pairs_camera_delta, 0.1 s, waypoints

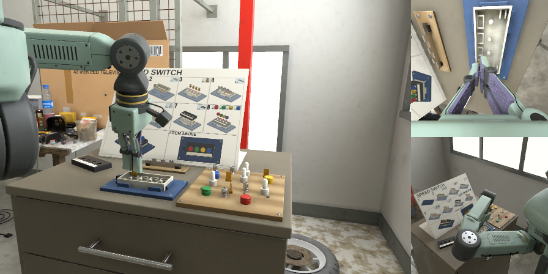R -163 60 665, -9 89 45, -28 41 -87, 1. Base. Camera 246, 1 -98 -22

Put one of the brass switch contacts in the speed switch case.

position x=+2 y=+4 z=-2 grip=-1 | base forward=+1 left=+0 turn_left=+0.0
